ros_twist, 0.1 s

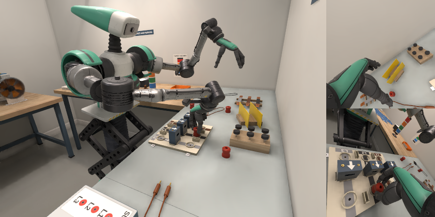R 495 -15 847, 0 0 -100, -71 70 0, 22, tips 15 29 124, 24 65 125, 6 66 125, -10 43 56, -22 42 51. L 565 249 1087, 0 0 -100, -100 0 0, 96, tips 15 12 123, 21 -106 124, 4 -106 125, -13 -107 122, -28 -104 102. Base. Camera 718 -676 1216, -47 81 -36, 87 49 -6

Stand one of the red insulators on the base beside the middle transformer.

right_twist: {linear: {x: 0.001, y: 0.002, z: -0.016}, angular: {x: 0.00, y: 0.00, z: 0.00}}
right_gripper: {position: 0.007}
right_thumb: {thumb_x: 0.000, thumb_y: 0.000, thumb_z: 0.000}
right_index: {index_x: 0.000, index_y: 0.000, index_z: 0.000}
right_middle: {middle_x: 0.000, middle_y: 0.000, middle_z: 0.000}
right_ring: {ring_x: 0.000, ring_y: 0.000, ring_z: 0.000}
right_little: {little_x: 0.000, little_y: 0.000, little_z: 0.000}
left_twist: {linear: {x: 0.000, y: 0.000, z: 0.000}, angular: {x: 0.00, y: 0.00, z: 0.00}}
left_gripper: {position: 0.096}
left_thumb: {thumb_x: 0.000, thumb_y: 0.000, thumb_z: 0.000}
left_index: {index_x: 0.000, index_y: 0.000, index_z: 0.000}
left_middle: {middle_x: 0.000, middle_y: 0.000, middle_z: 0.000}
left_ring: {ring_x: 0.000, ring_y: 0.000, ring_z: 0.000}
left_little: {little_x: 0.000, little_y: 0.000, little_z: 0.000}
cmd_vel: {linear: {x: 0.000, y: 0.000}, angular: {z: 0.00}}
